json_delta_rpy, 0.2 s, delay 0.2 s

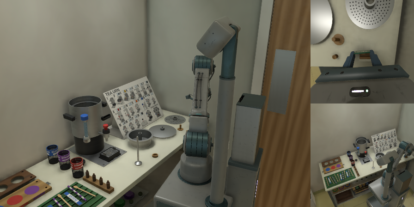R 248 -514 29, 26 -2 -97, -9 -100 0, 46. Base. Camera -273 1097 842, 41 -83 -38, -90 -44 -1

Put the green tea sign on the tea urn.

{"arm": {"position": {"x": 0.9, "y": 0.4, "z": 16.9}, "grip": 0.36}}
